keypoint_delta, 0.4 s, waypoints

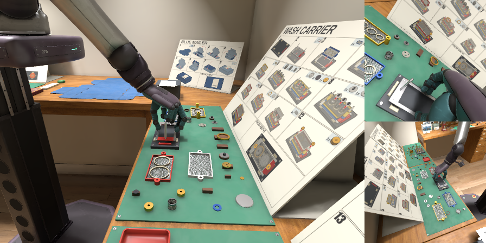R -39 265 578, 0 100 1, 100 0 -3, 40, tips 15 21 124, 23 75 125, 6 77 125, -10 42 56, -22 42 51. Base. Camera 1186, 1 39 92, 100 -3 0

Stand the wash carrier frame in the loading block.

R499506501516501499486500500t501511498i499496500m500494498r500500500l500500500 B500500500
